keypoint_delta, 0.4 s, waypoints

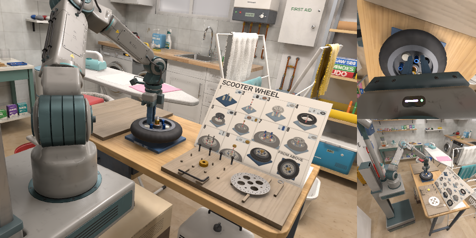R -73 403 1032, 0 100 0, 27 0 96, 20. Base. Camera 482, 4 35 94, 99 -10 0

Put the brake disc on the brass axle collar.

R500496500499499495501499505 B500500500
